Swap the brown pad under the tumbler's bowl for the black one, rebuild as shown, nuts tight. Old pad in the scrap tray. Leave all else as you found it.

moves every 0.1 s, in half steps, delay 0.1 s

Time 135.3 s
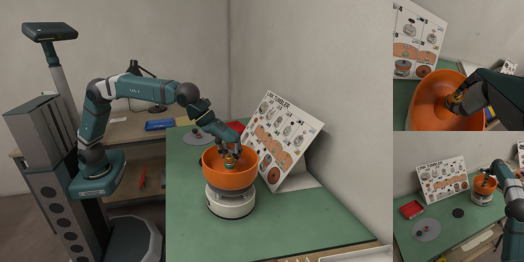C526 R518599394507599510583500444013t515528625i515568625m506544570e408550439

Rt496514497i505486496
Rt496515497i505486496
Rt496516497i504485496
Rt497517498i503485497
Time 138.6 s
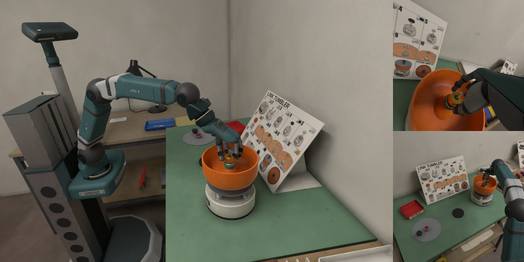C526 R518599394507599510583500444016t508526625i522571626m506544570e408550439

Rt506506499i496493499
Rt501513498i500486498
Rt501515497i502485497
Rt497512497
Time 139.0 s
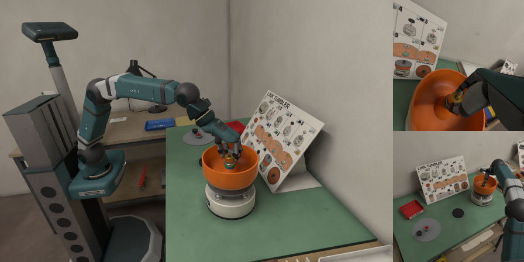C526 R518599394507599510583500444013t516528625i515568625m506544570e408550439

Rt497512497i503487497
Rt496513497i504487497
Rt496514497i505486496
Rt495515497i505486496
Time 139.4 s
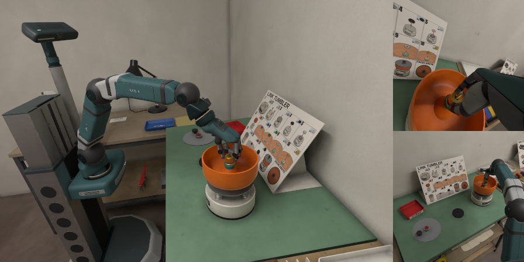C526 R518599394507599510583500444013t512528625i519567626m506544570e408550439

Rt496516498i504485496
Rt497517498i502485496
Rt499517498i501485496
Ri499485496
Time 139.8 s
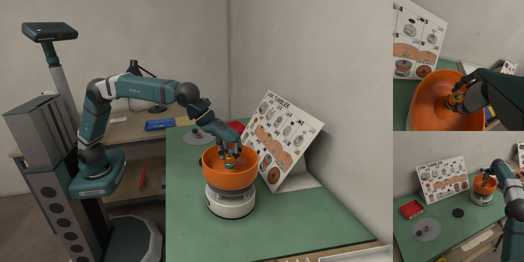C526 R518599394507599510583500444006t503533625i528563625m506544570e408550439

Rt502509499i500492498
Rt498502500i502499500
Rt495498499i504503500
Rt497497500i502504500
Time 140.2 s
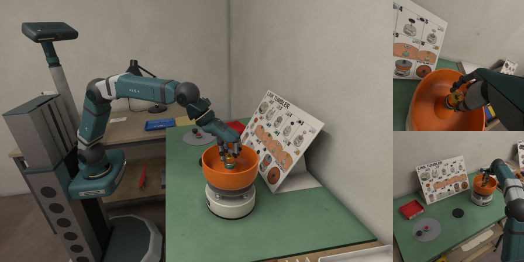C526 R518599394507599510583500444005t499533625i532562625m506544570e408550439

Rt503493500i495508500
Rt512491500i488509500
Rt516492500i485507500
Rt498501500i501499500
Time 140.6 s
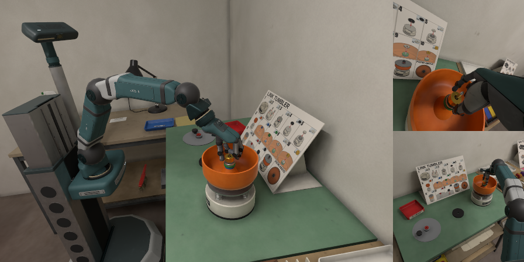C526 R518599394507599510583500444017t508526625i522571625m506544570e408550439

Rt502499500i498499500m500499502
Rt506497499i495500500m500499504
Rt510496499
Rt506510499i494498500
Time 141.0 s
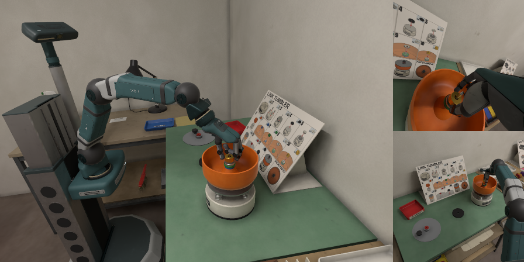C526 R518599394507599510583500444019t514524625i517571626m506543574e408550439

Rt502507500i498496500
Ri499495500
Rt500503499i500498499
Rt501507498i501494499m500500499
Rt501511497i501491498m500500497
Rt501513496i501489497
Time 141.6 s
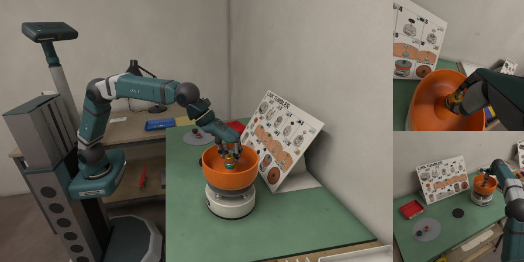C526 R518599394507599510583500444012t515529625i515568626m506543572e408550439

Rm500500497
Rm500500497
Rm500500497
Rm500500497
hold
Rm500500497
hold
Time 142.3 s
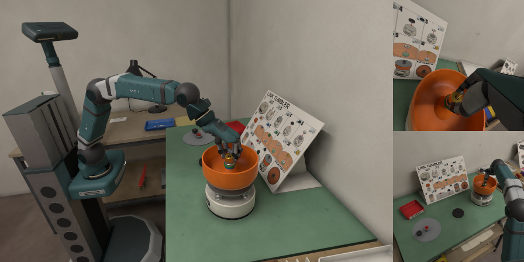C526 R518600394507599510583500444012t515529624i515568625m506544567e408550439

Rm500500497
hold
hold
Rm500501499
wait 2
Rt501508498i501492498m500500501
Rt500498500i500502500m500499502
Rt500495500i500505500m500499503
Rm500500503
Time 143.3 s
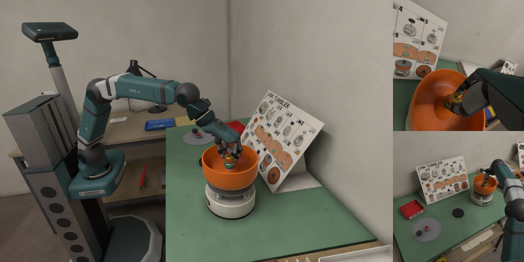C526 R518600394507599510583500444015t514527624i515569625m506544565e408550439

Rm500500503
hold
Rm500500502
Rt500504500i500496500
Rt501510499i501490499
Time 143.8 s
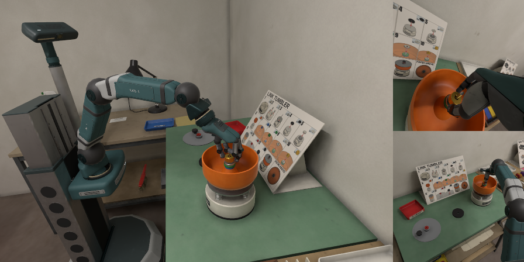C526 R518599394507599510583500444019t514524624i515572625m506544569e408550439

Rt501515497i501485497m500500501
Rt498514497i502486497
Rm500500501
Rt497513497i504487497
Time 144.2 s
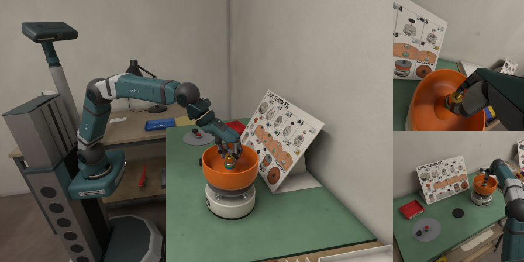C526 R518599394507599510583500444012t513529624i515568625m506544569e408550439

Rt497514497i505487497m500500501
Rt496515497i505486497
Rt496516497i504486496
Rt498517497i503485496
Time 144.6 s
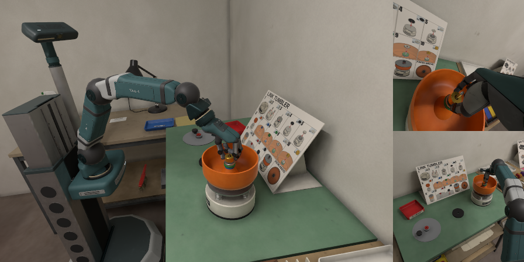C526 R518599394507599510583500444010t507530624i522566625m506544570e408550439

Rt499517498i502485496
Ri500485496
Rt496503500i503497500
Rt496500500i504500500
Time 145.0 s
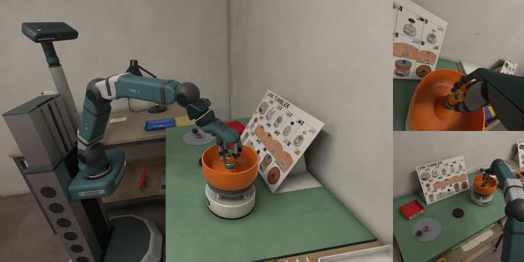C526 R518599394507599510583500444004t500535625i529563625m506544570e408550439

Rt495498500i504501500
Rt499497500i501503500
Rt506493500i495507500
Rt514492500i488508500
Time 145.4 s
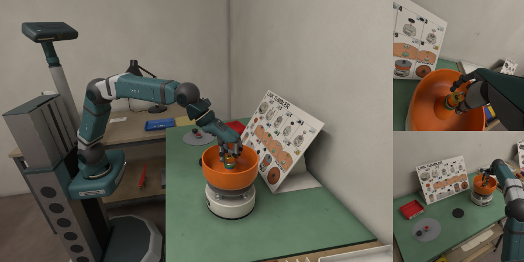C526 R518599394507599510583500444008t498531625i530566625m506544570e408550439

Rt516492500i485507500
Rt512497499i489501499
Rt506505499i494494499
Rt503513498i499487498
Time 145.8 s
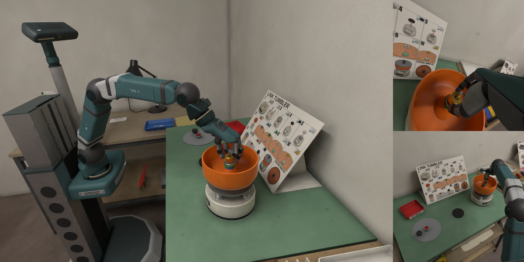C526 R518599394507599510583500444016t514526624i516570625m506544570e408550439

Rt502515497i501486497
Rt498513497i502487497
Rt497513497i503487497
Rt496514497i504487497
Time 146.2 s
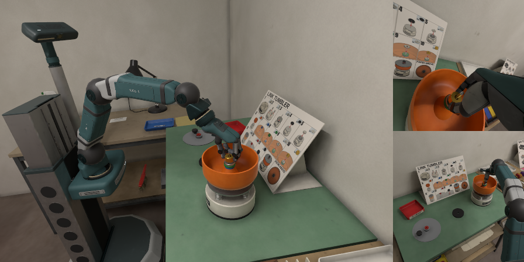C526 R518599394507599510583500444012t513529625i516568625m507544570e408550439

Rt497515497i505486497
Rt497516497i505486496
Rt498516497i504485496
Rt499517497i503485496
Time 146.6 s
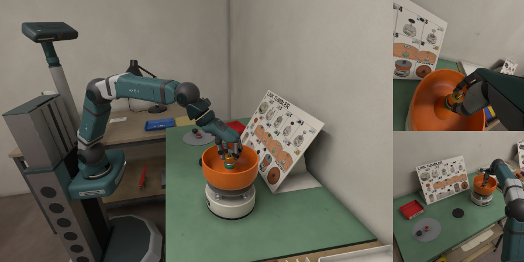C526 R518599394507599510583500444009t505531624i524566625m506544570e408550439

Rt501516498i501485496
Rt502516498i499485496
Rt496501500i503499500
Rt495498500i504502500
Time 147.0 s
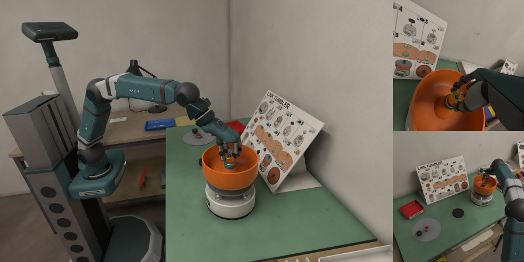C526 R518599394506599510583500444002t499536624i530561625m506544570e408550439

Rt497496500i503503500
Rt503494500i498506500
Rt510492500i490508500
Rt515492500i485508500
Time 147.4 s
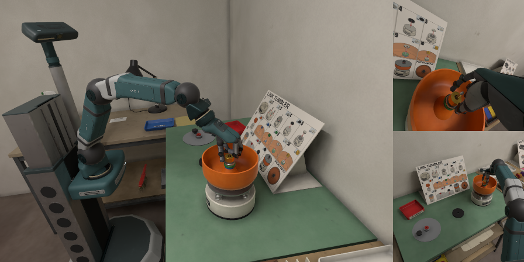C526 R518599394507599510583500444011t501530625i528568625m506544570e408550439

Rt514495500i487504500
Rt509502499i493497499
Rt504510498i497489498
Rt502515497i500485497
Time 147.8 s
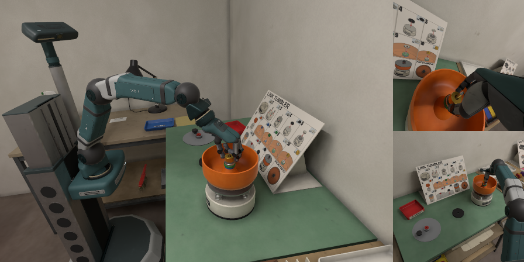C526 R518600394507599510583500444014t514527624i516569625m506544570e408550439

Rt498514497i501487497
Ri503487497
Rt498514497i504487497m500500501
Rt497514497i504486497
Rt497515497i505486497
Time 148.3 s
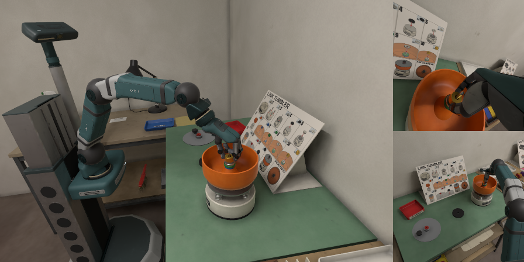C526 R518599394507599510583500444012t511529625i518568625m506543571e408550439

Rt496516497i504485496
Rt499517497i504485496
Rt501517498i502485496
hold
